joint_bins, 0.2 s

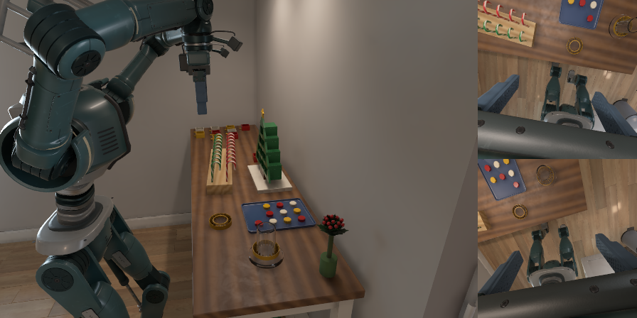R joints 147 30 -114 91 -43 98 -126, 395 -135 506, 0 0 -100, 0 -100 0, 110. L joints 141 40 -109 103 -50 97 -121, 382 170 461, 0 0 -100, 0 -100 0, 110. Torso joints 475. Base. Camera 427 -876 679, 6 91 -40, 100 -8 -3

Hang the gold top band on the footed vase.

129 129 128 129 128 128 129 255 129 128 128 129 128 128 129 255 128 166 129 113
